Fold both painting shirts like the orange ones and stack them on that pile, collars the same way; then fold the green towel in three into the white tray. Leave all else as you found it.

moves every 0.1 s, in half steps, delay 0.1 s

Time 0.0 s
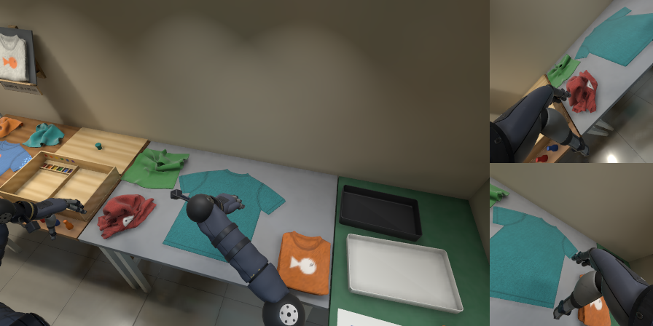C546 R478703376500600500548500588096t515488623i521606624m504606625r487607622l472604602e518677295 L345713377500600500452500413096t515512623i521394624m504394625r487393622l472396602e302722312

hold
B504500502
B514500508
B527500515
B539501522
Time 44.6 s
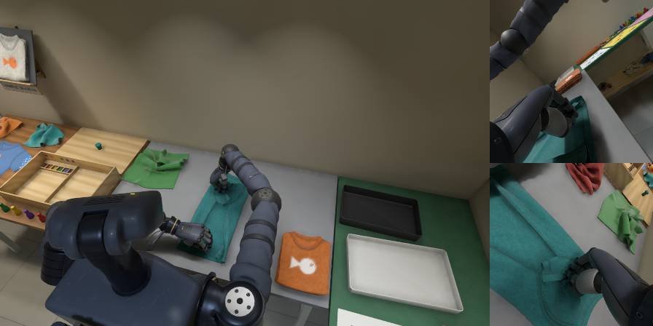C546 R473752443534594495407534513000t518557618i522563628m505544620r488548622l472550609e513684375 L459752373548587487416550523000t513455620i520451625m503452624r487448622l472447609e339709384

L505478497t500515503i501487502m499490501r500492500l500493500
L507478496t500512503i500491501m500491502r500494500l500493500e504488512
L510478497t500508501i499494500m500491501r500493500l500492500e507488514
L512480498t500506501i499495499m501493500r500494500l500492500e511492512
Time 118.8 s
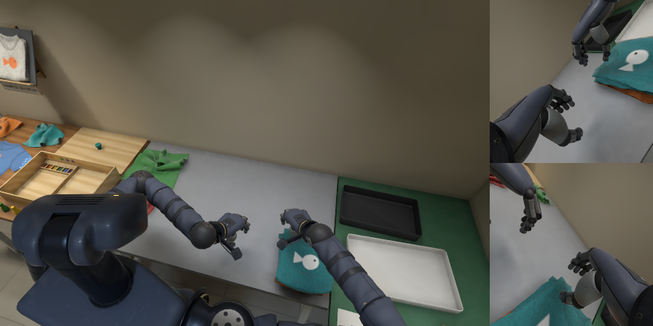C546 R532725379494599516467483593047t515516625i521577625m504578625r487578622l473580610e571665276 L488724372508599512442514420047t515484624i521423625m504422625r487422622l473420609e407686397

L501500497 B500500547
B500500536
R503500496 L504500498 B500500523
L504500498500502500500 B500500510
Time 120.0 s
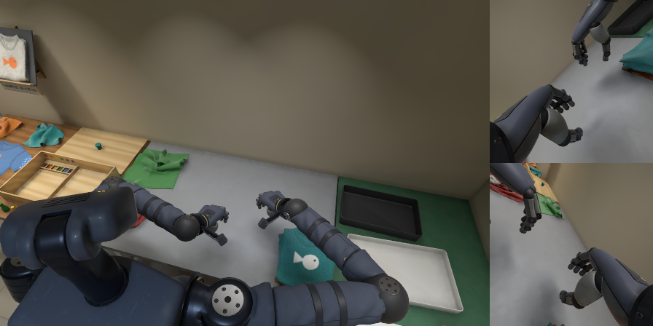C546 R514725395492599515452483586047t515516625i521577625m504578625r487578622l473580610e571665300 L473725380506599513456514411047t515484624i521423625m504422625r487422622l473420609e388687391

B476499550
R494496497 L494498497 B471499559
R497498499 B468498565
R500500500 B466498570
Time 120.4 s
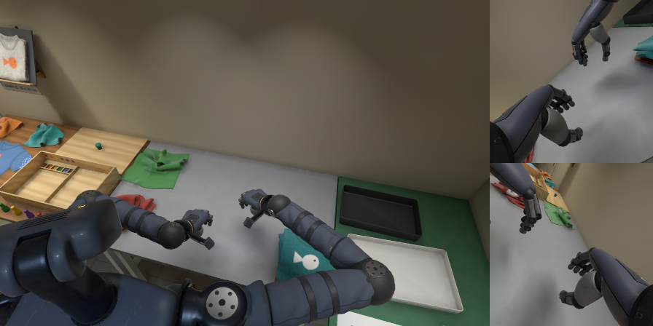C546 R497724396490599513440483578047t515516625i521577625m504578625r487578622l473580610e566665310 L458725375504599513469514406047t515484624i521423625m504422625r487422622l473420609e373687375

B466498568
B468498564
B473498557
B478499545
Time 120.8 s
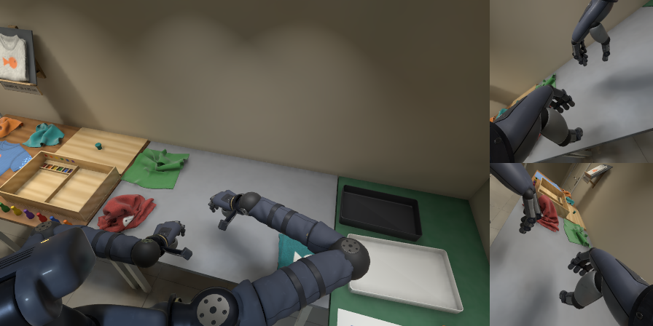C546 R471724392487599511425483564047t515516625i521577625m504578625r487578622l473580610e557665324 L437724364502599514490514402047t515484624i521423625m504422625r487422622l473420609e354687346

B484499531
R504502503 B491500517
L503500501
R503502501
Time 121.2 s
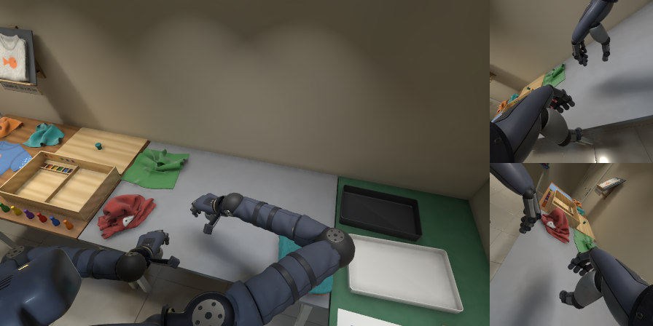C546 R458724389486599510419483556047t515516625i521577625m504578625r487578622l473580610e551665329 L428724357500599514500514401047t515484624i521423625m504422625r487422622l473420609e347687330

L502500504
hold
R499498498
L499500498
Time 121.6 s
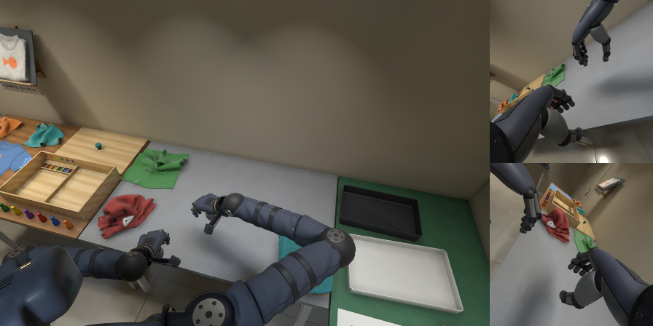C546 R459725389486599510419483556047t515516625i521577625m504578625r487578622l473580610e551665329 L429725357500599514500514401047t515484624i521423625m504422625r487422622l473420609e348687330

hold
hold
R487502500 L480496506
R473504501499502498500 L458492511500502500500
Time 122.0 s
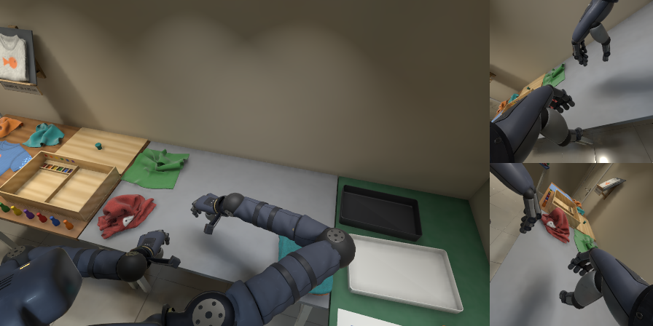C546 R459725389486599510419483556047t515516625i521577625m504578625r487578622l473580610e551665329 L428725357500599514500514401047t515484624i521423625m504422625r487422622l473420609e347687330

R464506501 L443490516497504499500
R460506501499502498500 L437490518
R458506502499504498500 L433490519498502501500e433480472
R458508502499504498500 L432490520498504501500e430476467
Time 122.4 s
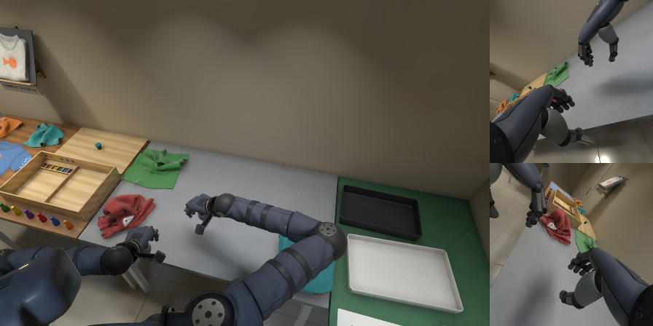C546 R452726389487599509419484557047t515516625i521577625m504578625r487578622l473580610e547666335 L417723360500599513499513401047t515484624i521423625m504422625r487422622l473420609e336685326

R454508502499504498500 L425490521497504499500e427482457
R446508501499504498500 L420492524497504499500e426482451
R442508501499504498500 L416492526498504501500e432482448
R443510503497504499500 L415494527498504501500e437480445
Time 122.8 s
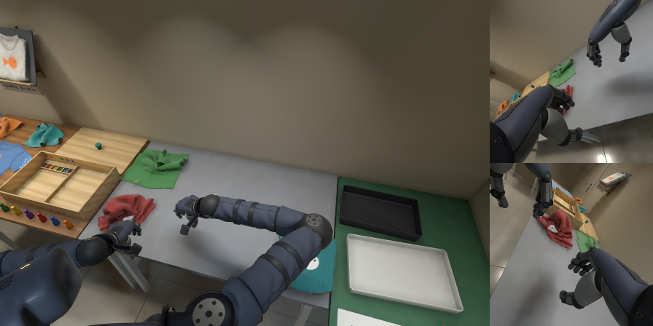C546 R441728389489599508421486560047t515516625i521577625m504578625r487578622l473580610e540669343 L401721365501599511495511401047t515484624i521423625m504422625r487422622l473420609e320680317

R441512504497504499500 L416496526497504499500e441480443
R440510502499506498500 L416496526497504499500e448482444
R437510501499506498500 L416498526498504501500e456486446
R436510502499504498500 L416500526500504500500e465486451
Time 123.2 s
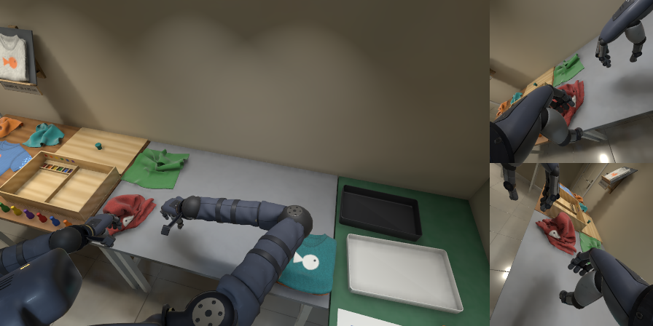C546 R428730390490599507423488563047t515516625i521577625m504578625r487578622l473580610e529672352 L382720371501600509492509401047t515484624i521423625m504422625r487422622l473420609e307676304

R438510503498504496500 L419502527500504500500
R440510502498504496500 L424504527500504500500
R440510502499504498500 L428506527500504500500
R443510503499504498500 L433508527500504500500
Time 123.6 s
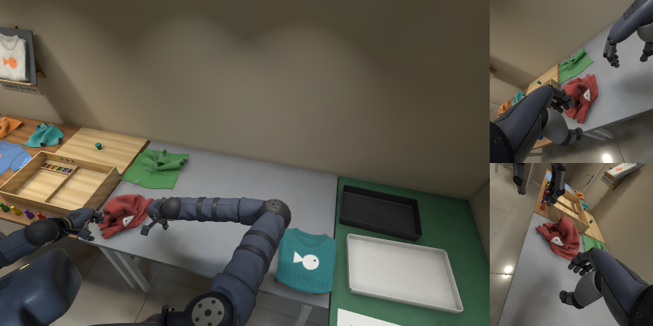C546 R415732390493600506425491565047t515516625i521577625m504578625r487578622l473580610e516676359 L364720376501600509489509401047t515484624i521423625m504422625r487422622l473420609e300673294

R445510502499504498500e443504521 L437508526500504500500
R446508501499504498500 L441510525
R449508502499504498500 L447510524500502500500
R454508502499504498500 L450512522500504500500
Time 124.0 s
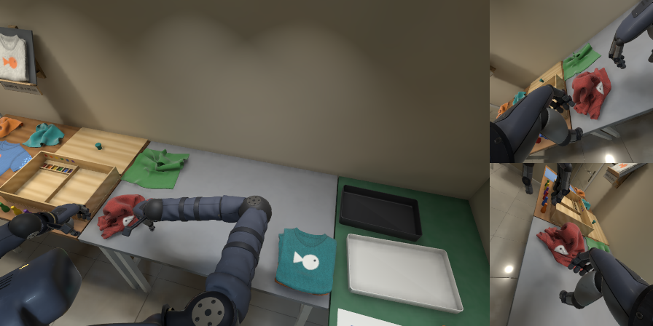C546 R402735391494600505427493568047t515516625i521577625m504578625r487578622l473580610e503677364 L350722382501600508486508401047t515484624i521423625m504422625r487422622l473420609e298673289

R458506502500504500500 L457510521
R462506502500504500500 L462510518502502499500
R467506502 L467510515500502500500
R471504502499502498500 L473510514500502500500
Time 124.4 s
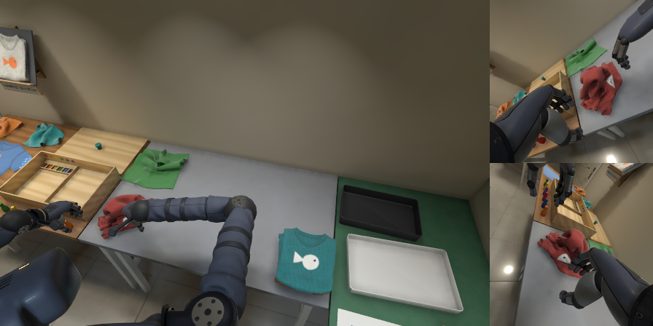C546 R392736391496600504429494570047t515516625i521577625m504578625r487578622l473580610e493680365 L340725386502600508484509402047t515484624i521423625m504422625r487422622l473420609e297673288

R484502499 L484506508
hold
L502498499
hold
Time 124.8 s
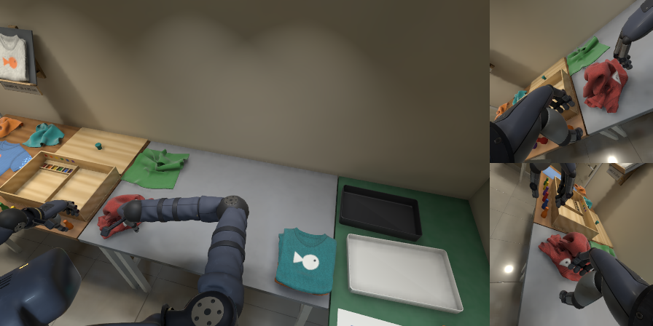C546 R388737391496600504430495571047t515516625i521577625m504578625r487578622l473580610e488680366 L336726388502600508483509402047t515484624i521423625m504422625r487422622l473420609e297673288

hold
hold
R500502504500506500500m500499500 L503506505500502500500m500501500
R502506508500514500500t500501500i500499500r500499500 L505510513500504500500t501499500m500500501r500501500l500501500e507496517
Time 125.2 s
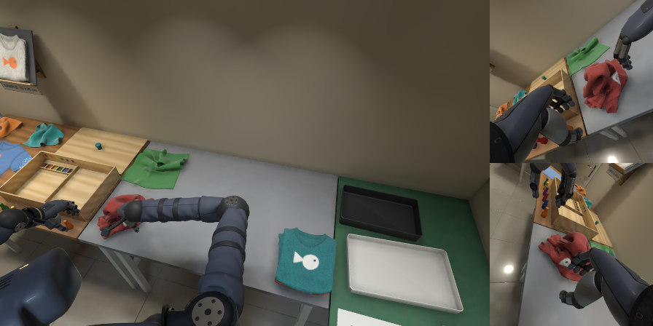C546 R389737391496600504430495571047t515516625i521577625m504578625r487578622l473580610e488680366 L336726388502600508483509402047t515484624i521423625m504422625r487422622l473420609e297673288

R502508512500520500500 L508514519500506500500t501494500i500502500m500501500e509496522
R503508514500522500500i500501500l500499500 L507514521501506502500t500498500m500502500l500502500e510504519
R503508514500524500500i500499500m500499500 L509518520498506501500t500496500i500503500r500501500
R502510512500528500500t500501500i500500501m501500500r500499500e478504501 L509518520500506500500t500501500i500499500m500501500r500502500l500502500
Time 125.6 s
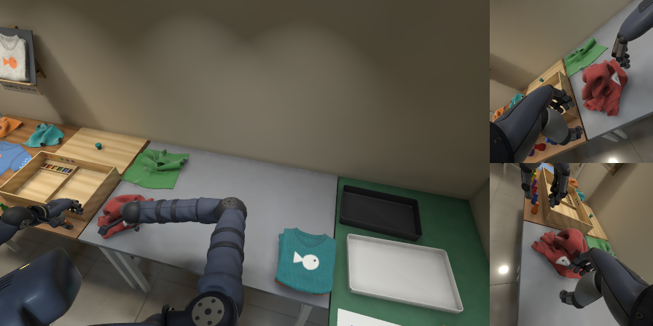C546 R389739394497600504440495580045t515517625i521577625m504577625r487578622l473580610e486682366 L337729392502600508479509403042t515481624i521424625m504423625r487423622l473421609e299674292

R500510513500530500500t500506499i500498500m500499500 L509520522500506500500i500501500m500501500
R499512516500530500500t500502500m500498500r500498500l500499500 L508522523500508500500t500501500r500502500l500502500
R501514515497532499500t500504500i500497500 L508524523500508500500t500495500i500503500m500501500
R501516515499534498500t500499500i500501500m500501500l500498500 L509524520500508500500t500498500i500502500m500502500r500502500l500502500
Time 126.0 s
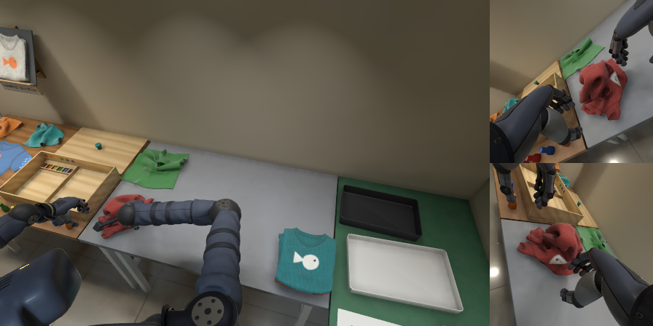C546 R389741397498600504459495591040t515520624i521575625m504576625r487576622l472579610e481684365 L339733397502600507474508404041t515481624i521425625m504425625r487425622l473423609e302676297

R499516514500534500500i500499500m500499500 L508524519498508501500t500495500i500503500
R498516513500534500500r500499500 L507524517498508501500t500501500i500501500m500502500
R499516512499528498500 L505526513500508500500t500497500i500502500
R498516510499520498500 L507526512500506500500t500501500i500499500
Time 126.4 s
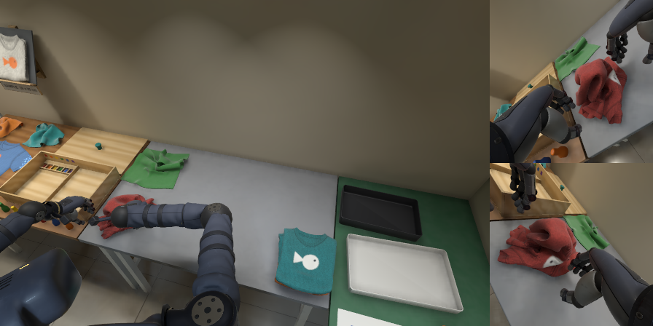C546 R389745400499600503484496599040t515519624i521575625m504575625r487575622l472577610e474687364 L341739401502600506468507406035t515477624i521428625m504427625r487427622l473425609e306679302

R498514510500512500500 L506524511500504500500t500501500
R496516509500506500500 L505524509501504502500i500499500
R496516509500506500500t500505500i500498500m500499500 L504524507499504503500
R497514506502506499500t499500500i500501500m500501500e487500498 L504522507r500501500
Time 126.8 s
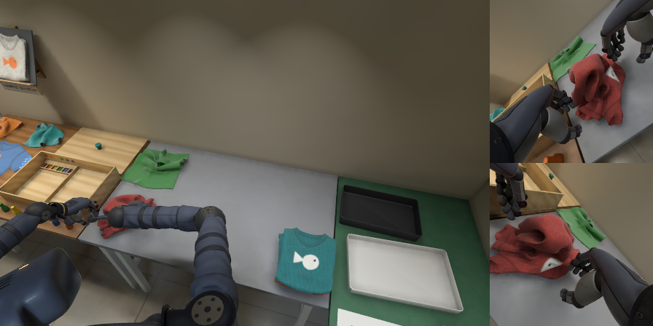C546 R389748402500600503495497600040t515519624i521574625m504574625r487575622l472577610e470689363 L342745404502600506464506407036t515478624i521428625m504427625r487427622l473425609e309682304

R497514506502504499500i500500501m500499500 L501520506500502500500
R497512506500504500500t500498500i500501500 L502520504500504500500
R496512505i500499500m500499500 L502516504
R497508504501504502500 L501512502
